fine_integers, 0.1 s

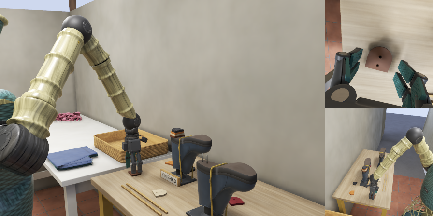R 672 -119 35, 0 0 -100, -50 -86 0, 79. Base. Camera -378 -1079 566, 79 59 -17, 59 -81 -3
67239,-11909,3479,-30309,8156,38,7891,0,0,0

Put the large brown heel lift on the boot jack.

67254,-11920,2957,-30378,8033,-144,7891,-17,0,-1
